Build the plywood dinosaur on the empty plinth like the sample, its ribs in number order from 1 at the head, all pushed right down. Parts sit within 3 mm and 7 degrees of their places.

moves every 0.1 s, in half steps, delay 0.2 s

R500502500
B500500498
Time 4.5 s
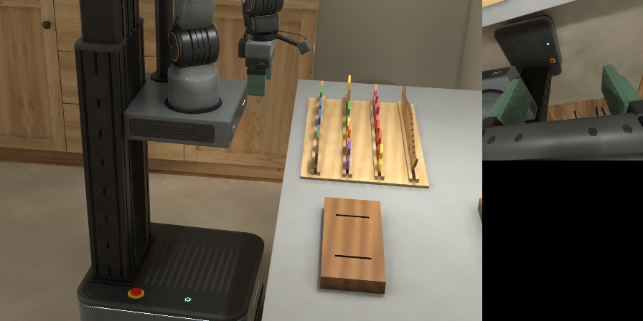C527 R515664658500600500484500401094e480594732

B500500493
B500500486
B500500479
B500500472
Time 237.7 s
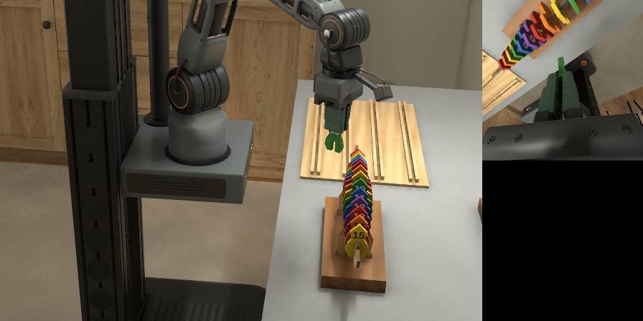C527 R550659589500600500445500417006e496597653

R500526396497468500500
R500534396498470501500
R498536400500472500500
R500534408500474500500
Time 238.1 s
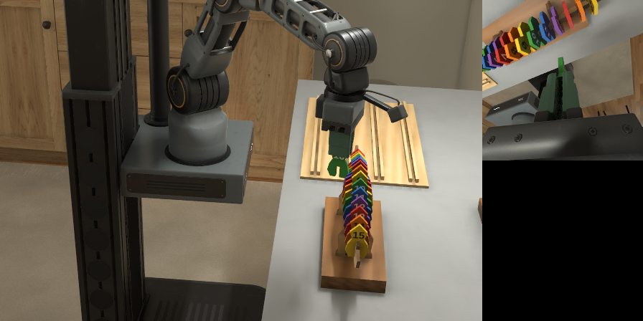C527 R549662566499600500466500406006e503605637

R501528430497478500500
R501522454497484500500
R500510480
hold
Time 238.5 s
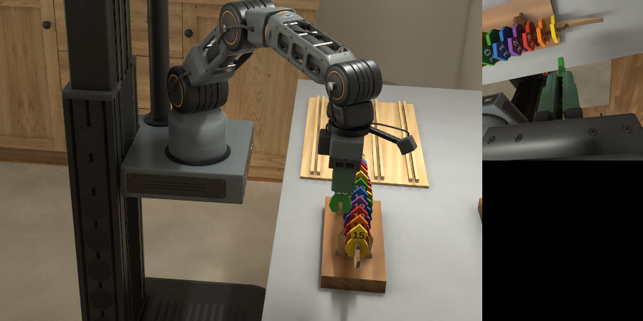C527 R549669546499600500486500401006e508621619

hold
hold
R512514499
R525526497
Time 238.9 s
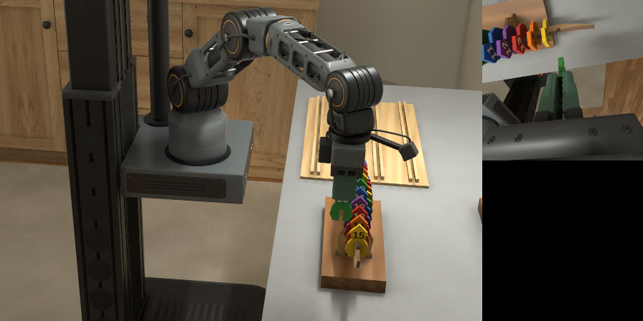C527 R549669544499600500488500401006e509621619

R536542496
R539552496502500499500
R528552497
R514546499
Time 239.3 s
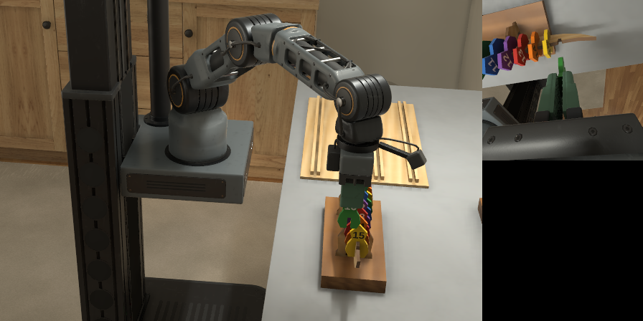C527 R553674544499600500488500401006e511625617

R503538500
R500536500
R500532500
R500532500
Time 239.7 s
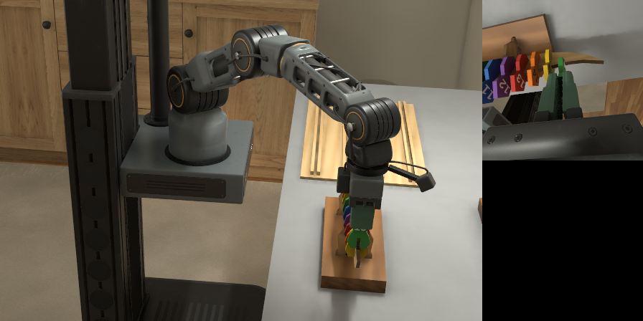C527 R557684543500600501488500401006e514629615

R500528500
R500522500
R498512501
hold
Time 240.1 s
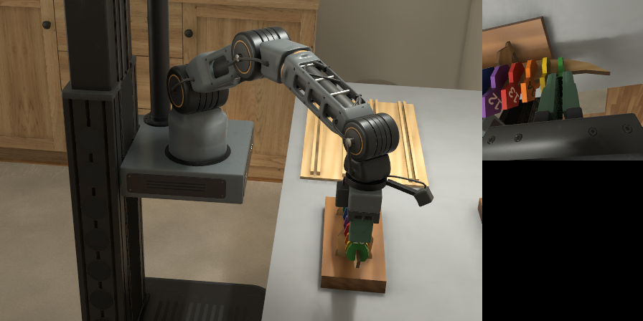C527 R557691543500600501488501401006e514630615

hold
hold
R500502500500500500510
R500502500500500500504
hold
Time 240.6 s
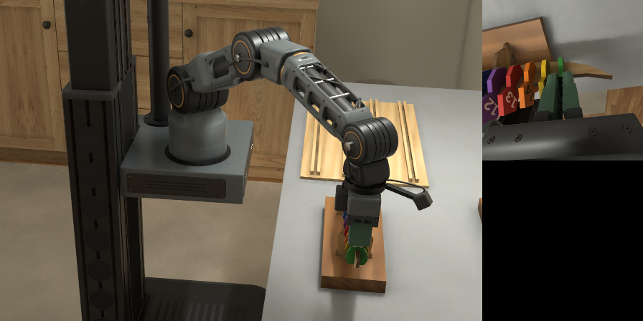C527 R557691543500600501488500401006e514630615

hold
R500494500
R500478500
R498454507
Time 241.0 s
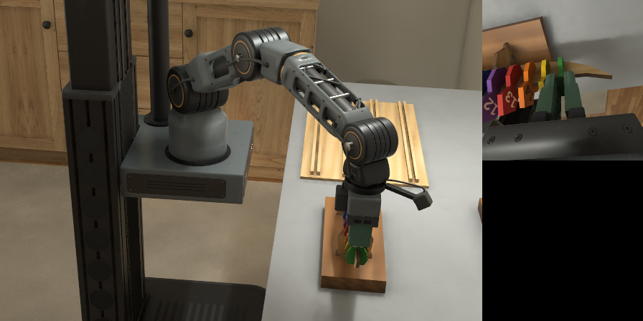C527 R557691543500600501488501401009e514630615

R490430517
R480416530
R470416544
R464420556501500502540
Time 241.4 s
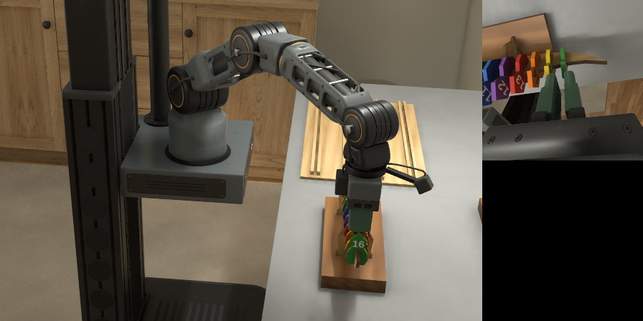C527 R556682545500600500488500401009e513626617

R460424561501500502540
R460426561500500500540
R460430561500500500540
R468442551501500502540
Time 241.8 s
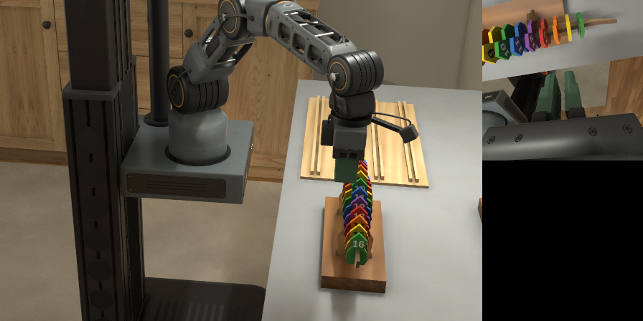C527 R549664556499600500488500401009e506612628

R476458535501500502540
R487478519501500502540
R496494508500500500540
R501502502502500499540
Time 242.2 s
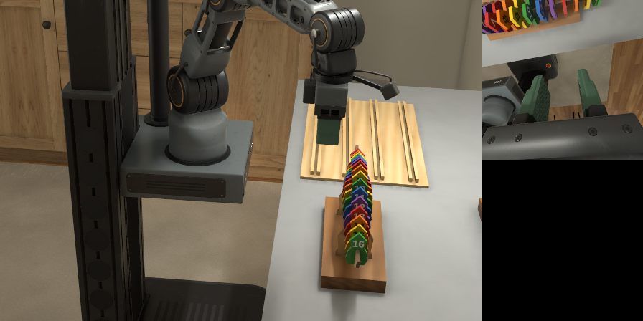C527 R542650567499600500488500401048e499602640

R502502499502500499535
R500502500500500500500
hold
hold
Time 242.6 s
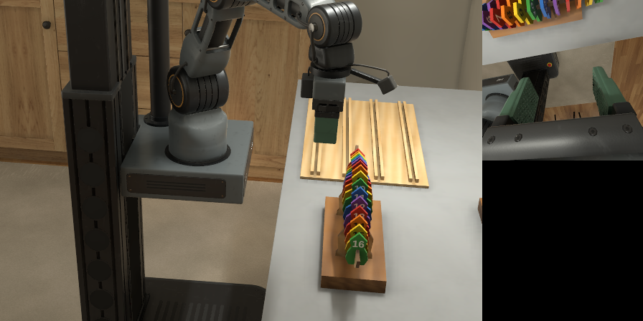C527 R542649567500600501488501401077e499602640

hold
hold
hold
hold
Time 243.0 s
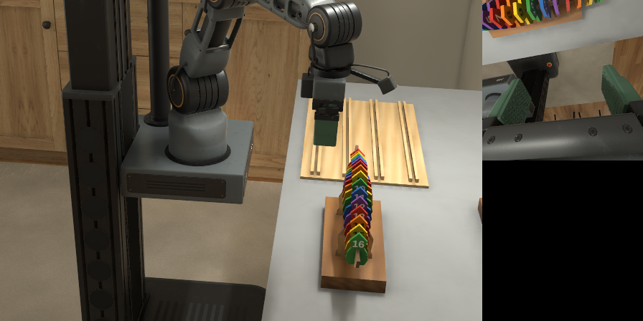C527 R542649567500600500488500401094e499602640

hold
hold
hold
hold
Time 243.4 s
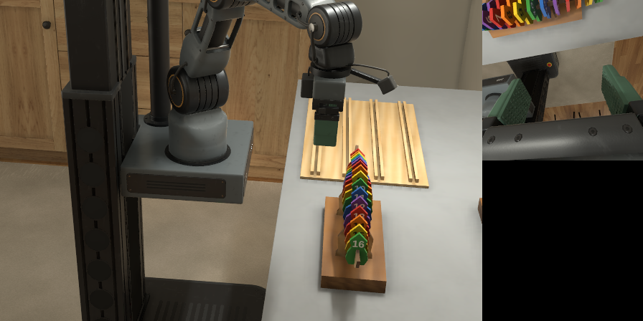C527 R542649567500600500488500401094e499602640

hold
hold
hold
hold
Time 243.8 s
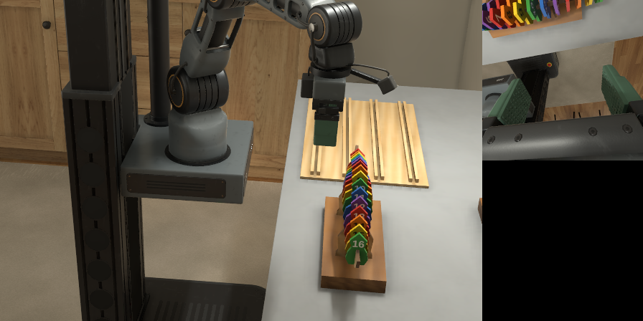C527 R542649567500600500488500401094e499602640

done
